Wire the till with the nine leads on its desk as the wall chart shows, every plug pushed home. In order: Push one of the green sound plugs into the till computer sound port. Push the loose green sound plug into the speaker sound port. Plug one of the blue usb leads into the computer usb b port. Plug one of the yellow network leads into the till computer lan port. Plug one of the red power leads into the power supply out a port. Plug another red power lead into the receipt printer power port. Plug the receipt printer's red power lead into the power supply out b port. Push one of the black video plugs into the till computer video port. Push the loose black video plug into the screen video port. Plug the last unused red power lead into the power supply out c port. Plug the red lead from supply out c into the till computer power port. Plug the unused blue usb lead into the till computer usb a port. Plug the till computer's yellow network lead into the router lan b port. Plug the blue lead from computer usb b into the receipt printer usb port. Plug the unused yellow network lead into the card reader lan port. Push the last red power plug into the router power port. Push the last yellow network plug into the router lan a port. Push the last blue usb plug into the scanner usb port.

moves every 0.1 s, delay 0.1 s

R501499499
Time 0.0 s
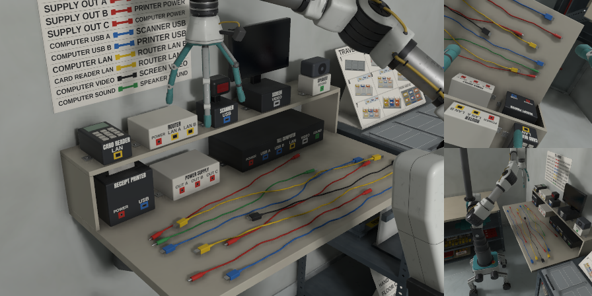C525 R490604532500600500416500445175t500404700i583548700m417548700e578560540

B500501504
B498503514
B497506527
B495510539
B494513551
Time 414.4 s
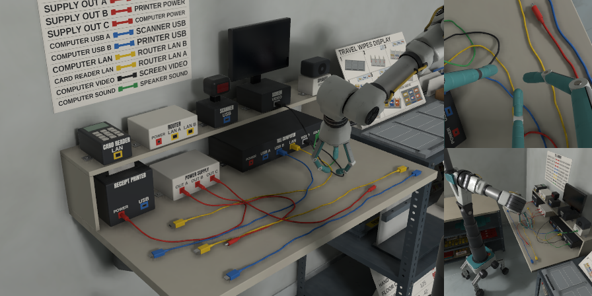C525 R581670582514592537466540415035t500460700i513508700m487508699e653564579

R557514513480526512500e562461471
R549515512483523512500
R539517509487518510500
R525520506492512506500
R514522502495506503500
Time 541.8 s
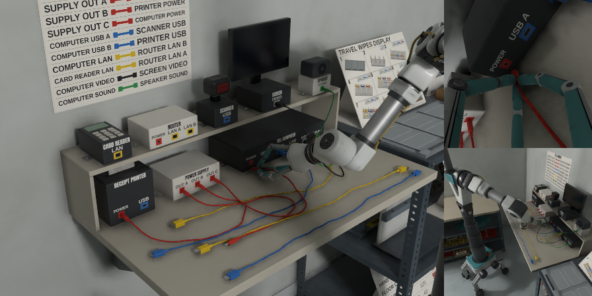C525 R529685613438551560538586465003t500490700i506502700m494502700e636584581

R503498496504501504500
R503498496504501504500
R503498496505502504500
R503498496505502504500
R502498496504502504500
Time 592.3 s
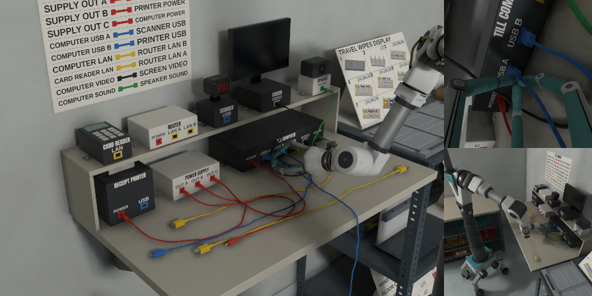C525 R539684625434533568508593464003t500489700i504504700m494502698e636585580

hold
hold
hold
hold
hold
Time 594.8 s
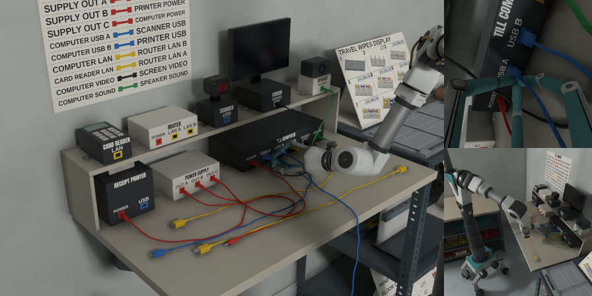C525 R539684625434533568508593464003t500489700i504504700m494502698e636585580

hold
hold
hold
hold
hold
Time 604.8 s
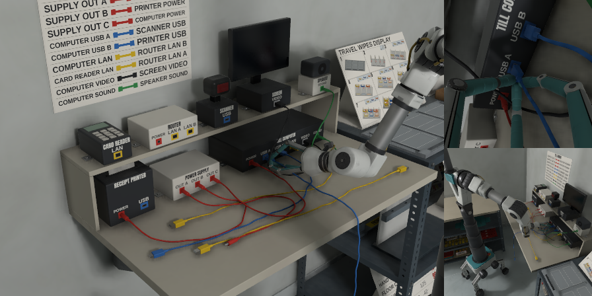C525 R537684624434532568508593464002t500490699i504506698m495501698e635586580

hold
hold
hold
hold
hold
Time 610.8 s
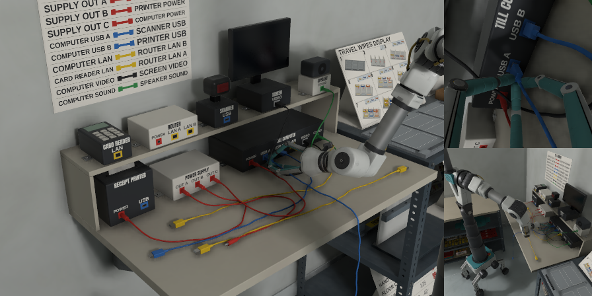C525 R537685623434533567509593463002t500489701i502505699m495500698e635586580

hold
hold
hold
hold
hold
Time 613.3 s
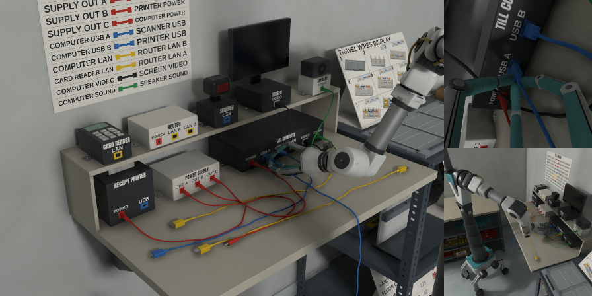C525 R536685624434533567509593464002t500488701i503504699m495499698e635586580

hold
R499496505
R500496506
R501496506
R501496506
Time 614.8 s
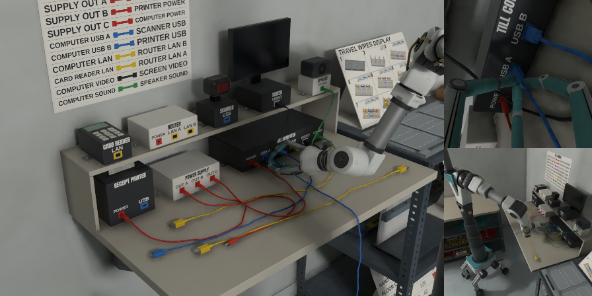C525 R536684625434532568508593464002t500492699i504507697m495502698e635586580

hold
hold
Rt500501500i498491499m502500499
Rt500502501i498488499
Ri497484498
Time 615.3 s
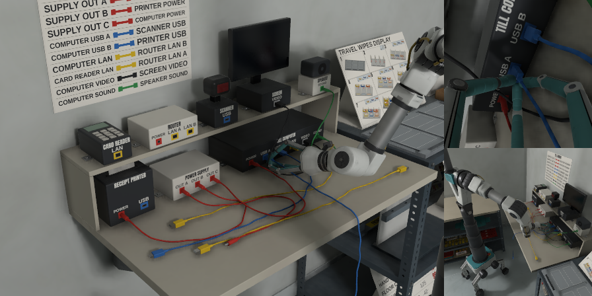C525 R537684625434532568508593464003t500489700i503506698m494501699e635586580

Rt500505500i497480497
Rt500507498i497477496
Rt500510496i497474494
hold
hold
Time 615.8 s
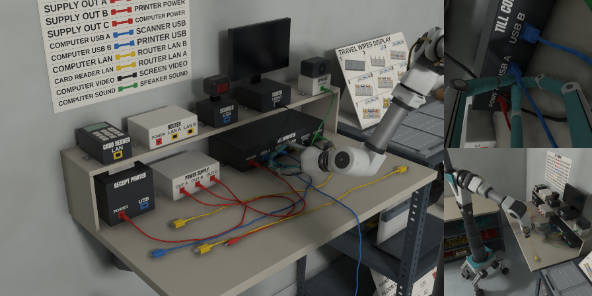C525 R537685625434533568508593464003t500488701i503504699m494501698e635586580

hold
Rt500506498i500496498
Rt500508496i500494496
Rt500511495i500491495
R501498502t500511495i499486495
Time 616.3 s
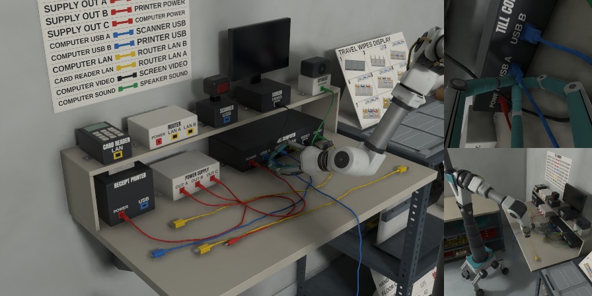C525 R537684625434532568508593464003t500491699i504507697m494502698e635586580

R502498499t500511496i498481497m505500499
R503499497t500511497i497476497m507499498
R503499496
R503499496t500501501i498494500m502500500
R502498497t500503500i497492498
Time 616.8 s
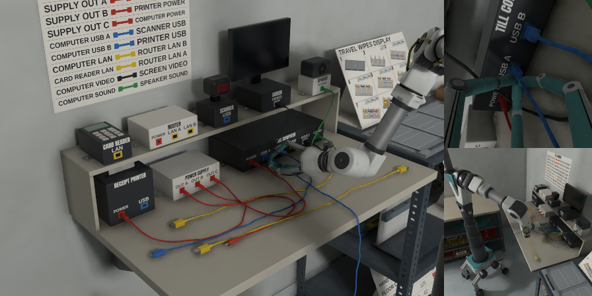C525 R537684624434532568508593464001t500489700i504505699m496501698e635586580

Rt500505500i495489497
Rt500508498i495488495m502501499
Rt500511497i493485494
Rt500513495i492483492
hold
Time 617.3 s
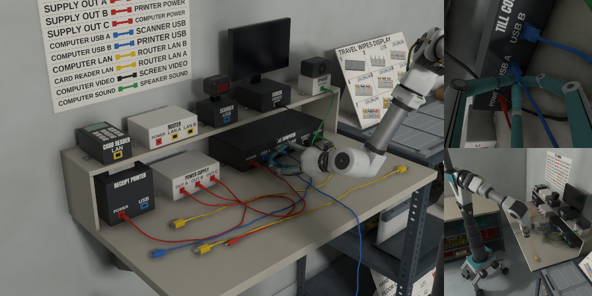C525 R537684624434532568508593464002t500489701i504505699m495501698e635586580

hold
Rt500503499i498495499
Rt500504498i497493498
Rt500506497i495490496
Rt500508496i494487495
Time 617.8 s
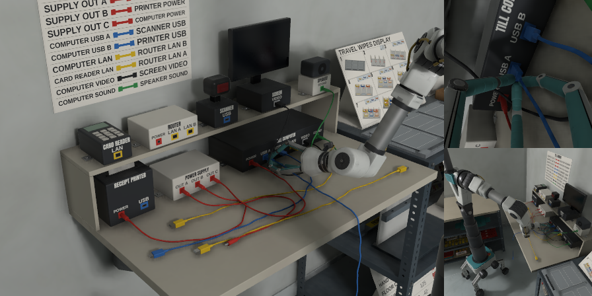C525 R537684624434532568508593464003t500489700i505505699m495501698e635586580

Rt500510496i492484493
Rt500512496i491482492
hold
hold
hold
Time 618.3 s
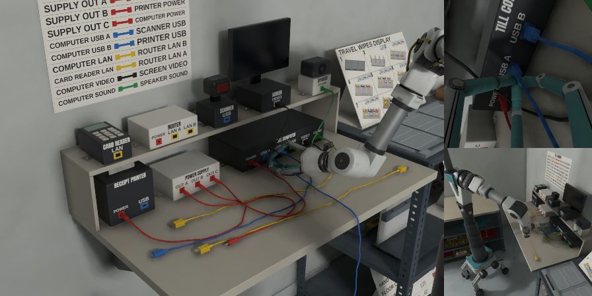C525 R537684624434532568508593464002t500489699i504504699m495501698e635586580

Rt500504500i497495498
Rt500505501i496492497
Rt500507500i495490496
Rt500510499i493487495
Rt500511496i492484493
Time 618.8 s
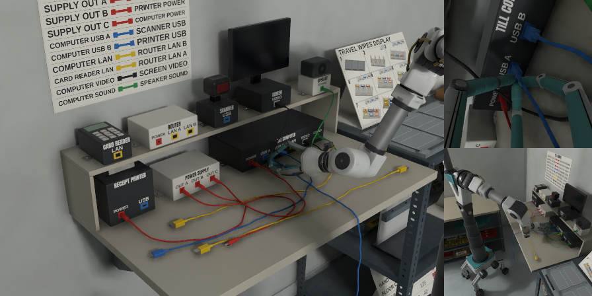C525 R537684624434532568508593464002t500489702i505505699m495501698e635586580

Rt500513494i490481492
hold
hold
hold
hold
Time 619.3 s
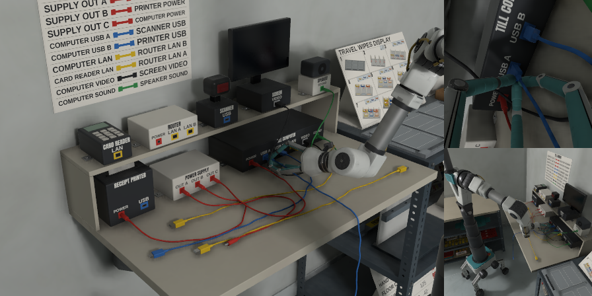C525 R537684624434532568508593464002t500490700i504505699m495501698e635586580

hold
hold
hold
hold
hold
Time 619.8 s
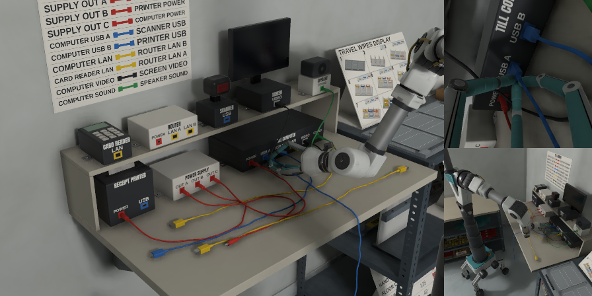C525 R537684624434532568508593464002t500490700i505505699m495501698e635586580

hold
hold
hold
hold
hold
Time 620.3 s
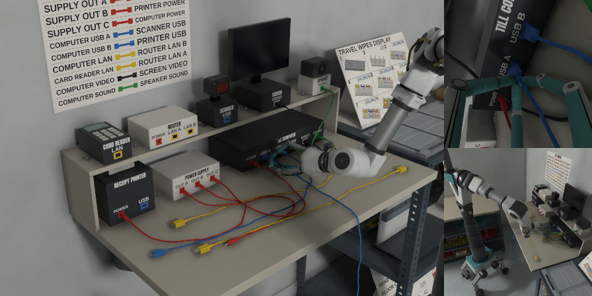C525 R537684624434532568508593464002t500490700i505505699m495501698e635586580

hold
hold
hold
hold
hold
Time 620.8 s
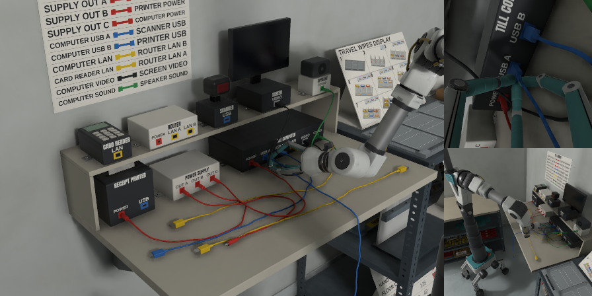C525 R537684624434532568508593464002t500490700i505505699m495501698e635586580

hold
hold
hold
hold
hold
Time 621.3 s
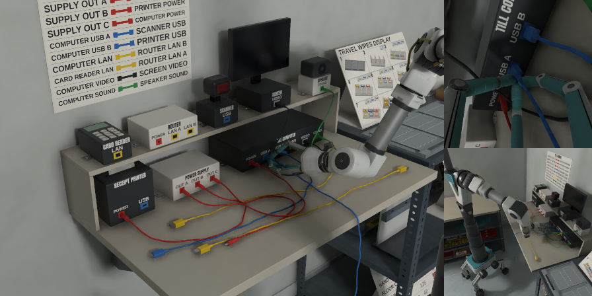C525 R537684624434532568508593464002t500490700i505505699m495501698e635586580

hold
hold
hold
hold
hold
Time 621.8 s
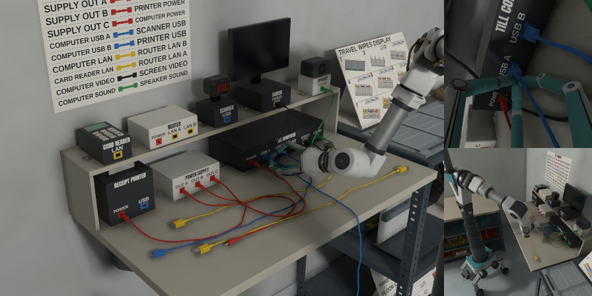C525 R537684624434532568508593464002t500490700i505505699m495501698e635586580

hold
Rt500484500i510506500m492507502
Rt500485499i514508499
Rt500487498i513508498m493506501
Rt500482499i509506500
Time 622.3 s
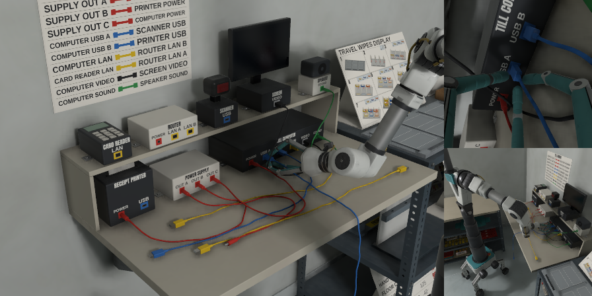C525 R537684624434532568508593464024t500475699i515509697m489506699e635586580

Rt500481500i503503502
Rt500487501i499502504
Ri492499504
Ri489498503
Ri488497501
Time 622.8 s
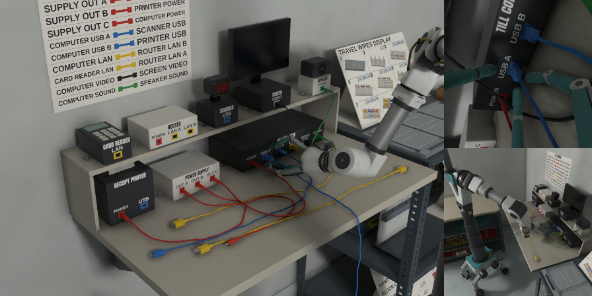C525 R537684624434532568508593464034t500458699i510510702m488506699e635586580

Rt500501500i499498498
Ri505499498
Ri508500498
hold
hold
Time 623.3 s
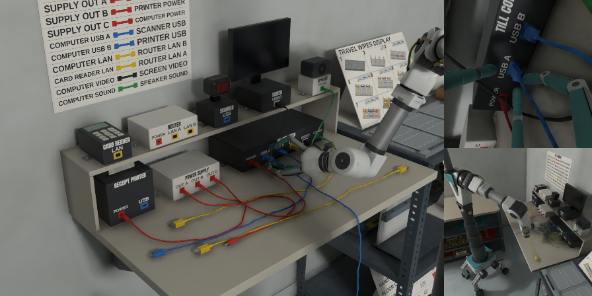C525 R537684624434532568508593464033t500459699i512507699m488506699e635586580

hold
hold
hold
hold
hold
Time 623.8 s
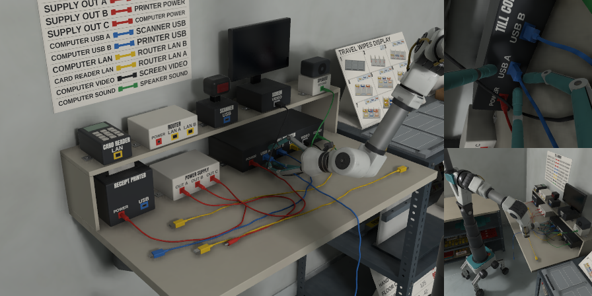C525 R537684624434532568508593464034t500459699i513508699m488506699e635586580

R505497498
R509496497
R513490494
R514484489
R515479481
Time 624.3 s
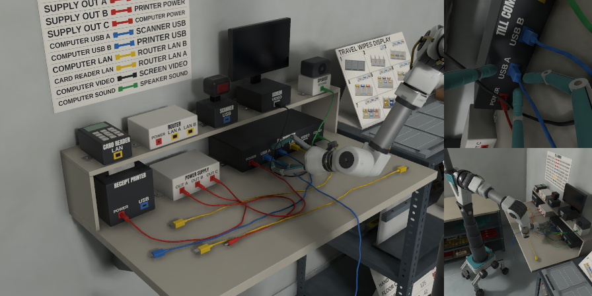C525 R541682622434532568508593464035t500459699i513508699m487508699e638584580

R518477473
R521476462
R524475453
R523476446
R519477443
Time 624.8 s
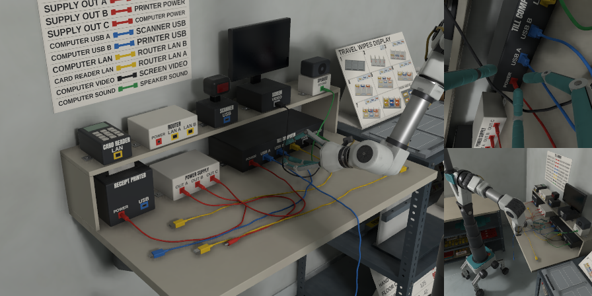C525 R549673608434532568508593464035t500459699i513508699m487508699e645578580

R514479444
R511482449
R509485458
R506489469
R504493481
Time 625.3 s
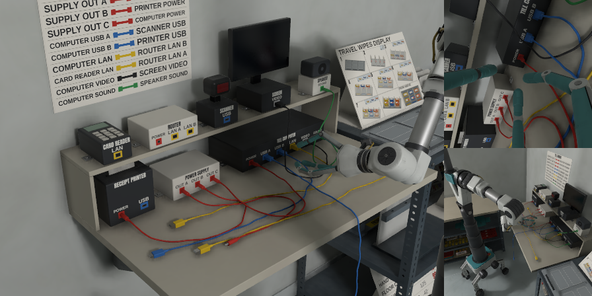C525 R555665587434532568508593464035t500459699i513508699m487508699e648577579

hold
hold
hold
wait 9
R500492498
R500486498
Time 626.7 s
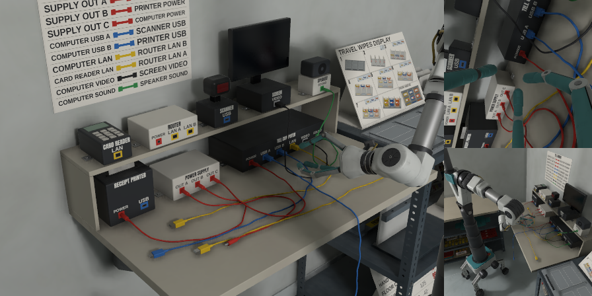C525 R555664584434532568508593464035t500459699i513508699m487508699e647579579

R500483498
R500485499
R501490499
hold
hold
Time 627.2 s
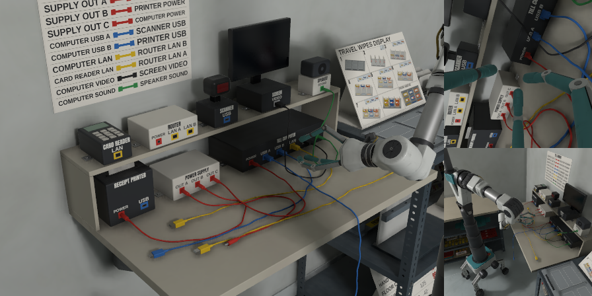C525 R555659583434532568508593464035t500459699i513508699m487508699e650575579

hold
R500499499
R498499498
R493500496499498501500
R486500492499495501500
R477502488498492502500
R469502484498490502500
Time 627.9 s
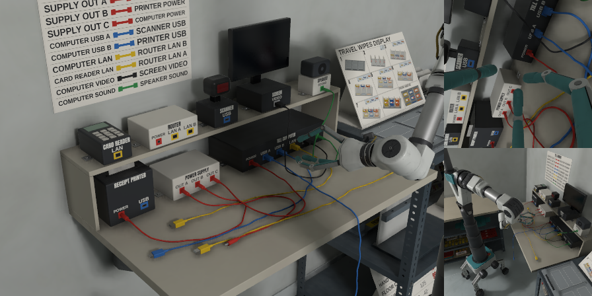C525 R553659582432532566508593464035t500459699i513508699m487508699e649575579

R461503479497487502500
R454502474497484502500
R448502469497481502500e484507503
R444502464498478502500
R440501460498476501500
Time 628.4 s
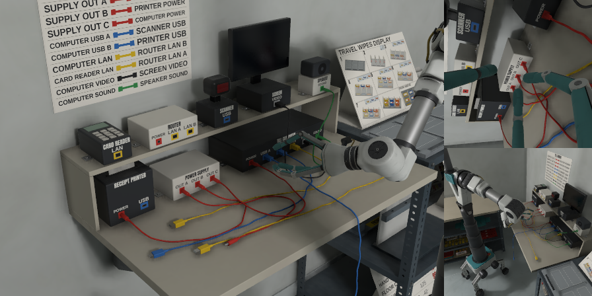C525 R532661571418532547514592462035t500459699i513508699m487508699e642581580

R439501456499474501500
R440499452501472500500
R442500449502471498500e478513500
R444499449504470497500
R447501450506470495500
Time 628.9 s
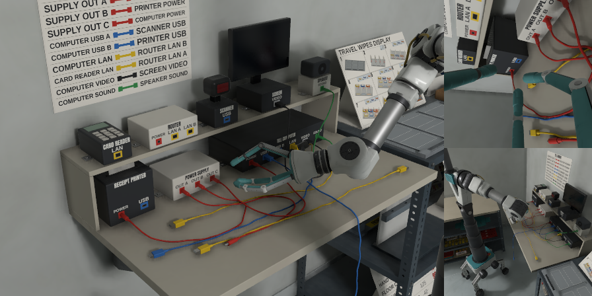C525 R506662551406531515526592470035t500459699i513508699m487508699e633585581

R450502453508470494500e469512498
R454504457510472492500e468512497
R459505463512473491500
R463505469513475490500
R466506477515477488500e465509494
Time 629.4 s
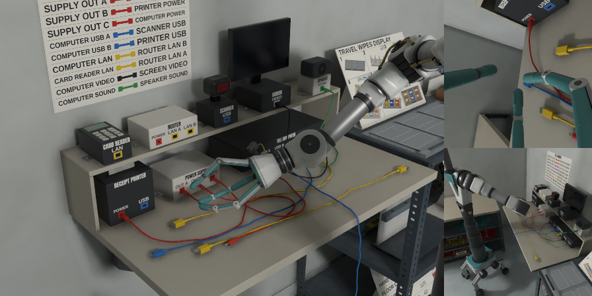C525 R485665529411540479542591496035t500459699i513508699m487508699e618592580

R469506484516479486500e465510492
R473505492517482485500e465510491
R477505499517485484500e465508490
R480504507517487484500e465506490
R484501513516490483500e465504489
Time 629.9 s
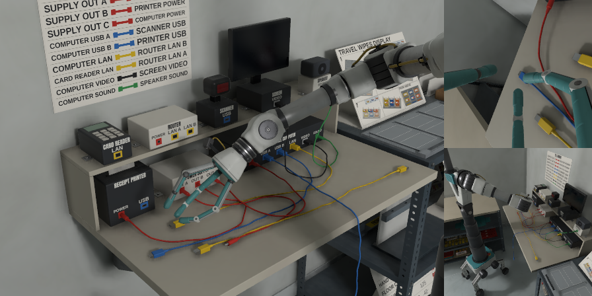C525 R472669524430563466555578531035t500459699i513508699m487508699e602595577

R487498518516492482500e466502489
R491495521515495482500e467501488
R495493522514497482500e468500488
R498491522512498482500e470500487
R501489521511499483500e472498488
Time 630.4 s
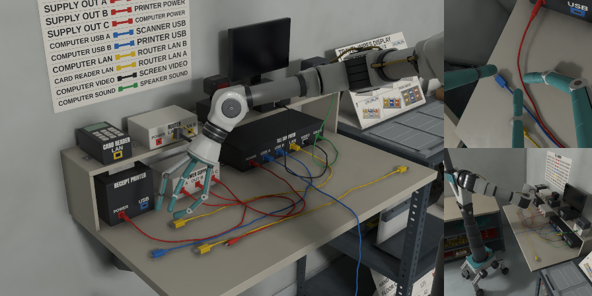C525 R467671533453585476567552553035t500459699i513508699m487508699e587596572

R504487520510500483500e474498488
R506486518509501484500e476496489
R508486514507501485500e479498489
R508486512506502487500e481497490
R509487509505502488500e484498491
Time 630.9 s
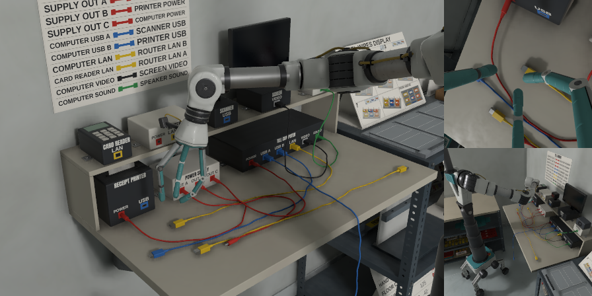C525 R470667542476596488577526559035t500459699i513508699m487508699e576595567

R508488507504502490500e486498492
R507489505503501492500e488499493
R506492503502501494500
R504494502502501496500
hold
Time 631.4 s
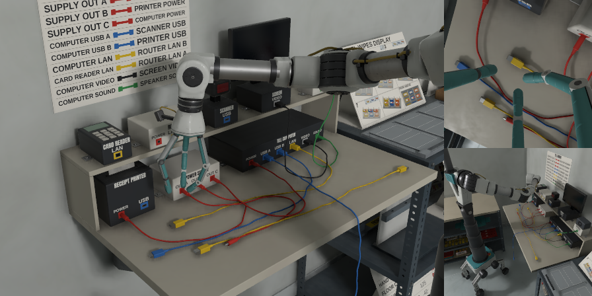C525 R475662547491599493581511558035t500459699i513508699m487508699e570594564

hold
hold
R501509499
R501520499
R501532499
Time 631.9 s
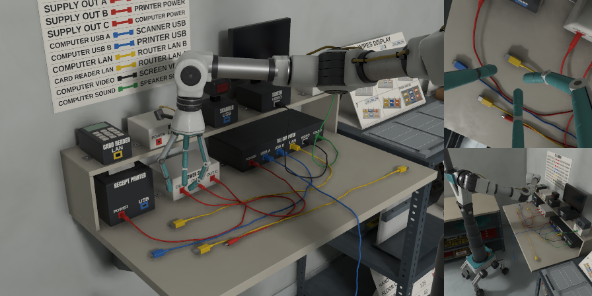C525 R475662547492600495581510557035t500459699i513508699m487508699e570594563

R500536499500499500500
R500535500
R500531500
R500525499
R501520498
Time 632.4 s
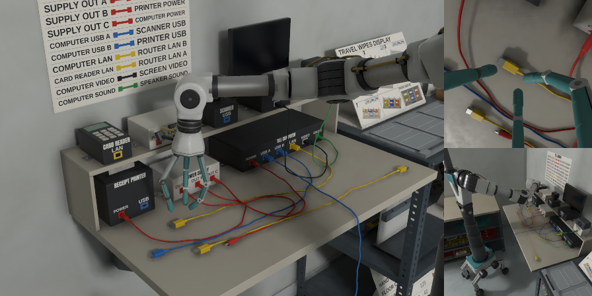C525 R475677547492600494581510558035t500459699i513508699m487508699e570600561

R501512499
hold
hold
hold
R499503499
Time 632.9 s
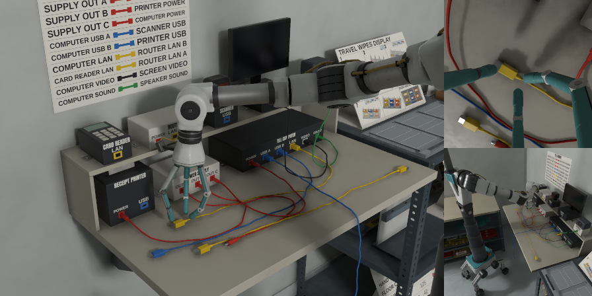C525 R475683547492600494581510558035t500459699i513508699m487508699e570602559

R498507500
R498509500
R500507499
R501506498
R501504498
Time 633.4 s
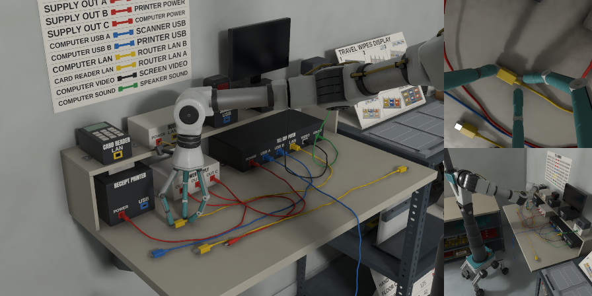C525 R474686548492600494581510558035t500459699i513508699m487508699e569603558

R501503499t500501500
R501501499t500502500
R501501499500500499500t500503500
Rt500503501
Rt500504501
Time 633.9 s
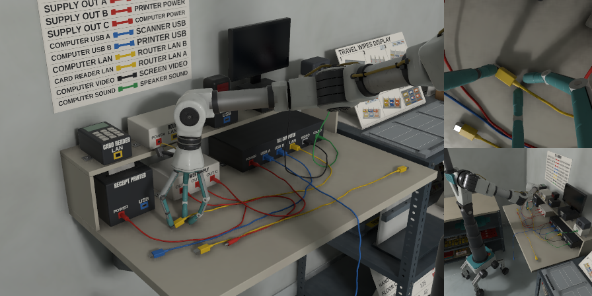C525 R474687547492599494581510558035t500459699i513508699m487508699e569603558

hold
R502501500t500502500i495497500m506497500
hold
Rt500501499
Rt500500498i498499500
hold
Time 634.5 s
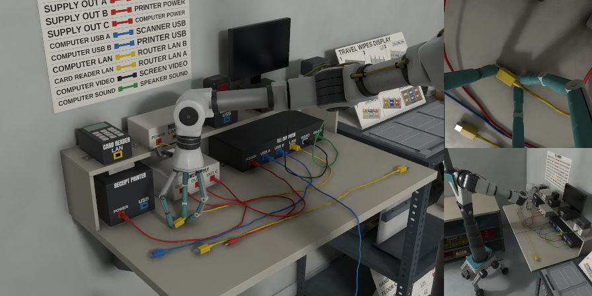C525 R474687547492599494581510558027t500460700i508505699m492505699e568603558

hold
Rt500501501
Rt500502502
Rt500503503
Rt500504503
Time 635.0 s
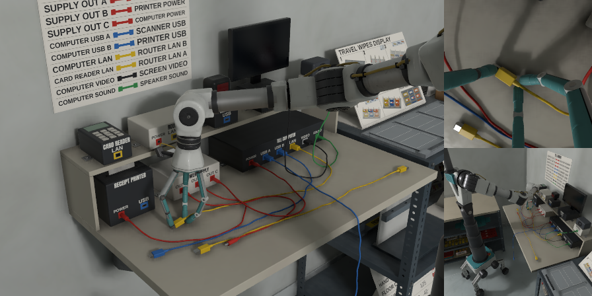C525 R474687548492600494581510558026t500459700i508505699m493505699e568603558

hold
Rt500503500m500499500
Rt500502498
Rt500502495i499499500m500498500
Rt500498496
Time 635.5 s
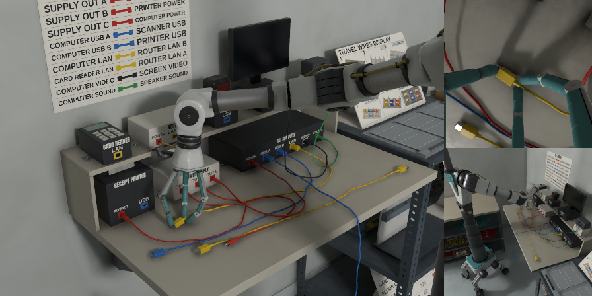C525 R474687548492599494581510558026t500460700i508505699m492504700e569603558

R502500499500501502500t500497498m501500500
R503498499497502505500t500495501
R504497500493503510500t500500502i501500500m500501500
R505497500490504514500
R506497500489505517500t500503501
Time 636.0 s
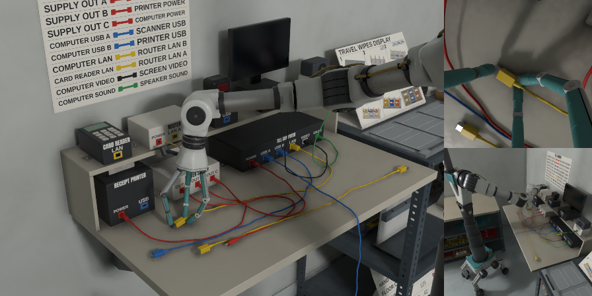C525 R474687547482598488581522555027t500458699i508504700m492504700e576606562

R507497500488505518500
R507497500488505519500
R506498500488505519500
R506498499489505520500e547521502
R506498498489505520500
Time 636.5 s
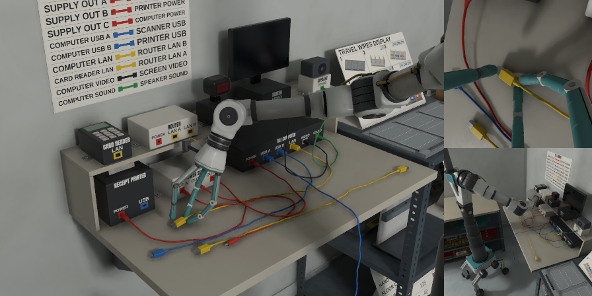C525 R475686547458587475575549543026t500460699i508504700m492504700e593611566

R506499498489505520500
R506499498489506520500
R505500499490506520500
R505500498490506521500
R505500497491506521500
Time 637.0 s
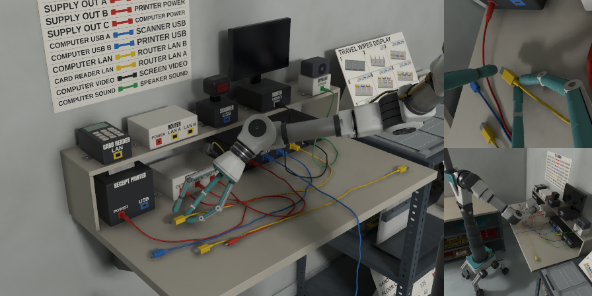C525 R476685546432566467559575528026t500460699i508504700m492504700e611621563

R505501497491506521500
R504501497492506521500
R504502498492506521500
R504502498494505517500
hold
